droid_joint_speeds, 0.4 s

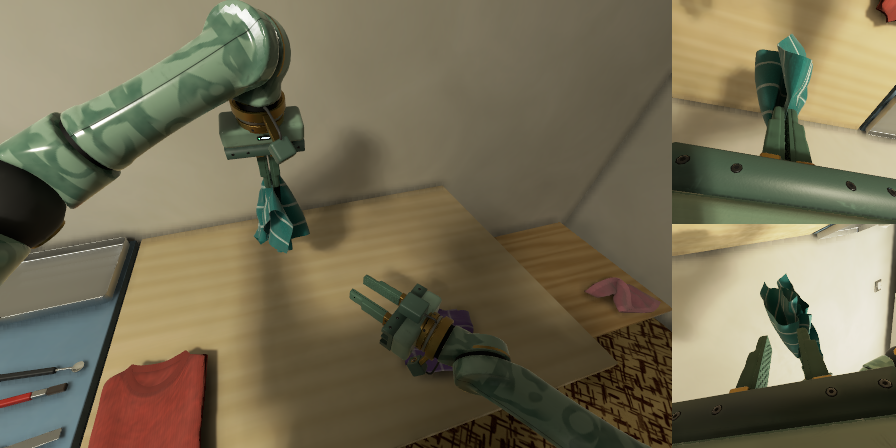R joints 14 38 -44 116 34 -6 2, 449 -49 970, 65 76 -4, -76 65 1, 31. L joints 92 20 -67 85 122 -138 125, 558 111 1132, 24 7 -97, -25 97 1, 2. Torso joints 360. Base. Head 0 42. Camera 142 0 1404, 74 0 -67, 0 -100 0

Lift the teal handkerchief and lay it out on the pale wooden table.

[0.41, 0.06, -0.39, -0.18, 0.07, 0.27, 0.01, 0.75, 0.00, 0.00, 0.00, 0.00, 0.00, 0.00, 0.00, 0.95, 0.000, 0.000, 0.000, 0.000, 0.00, 0.00]
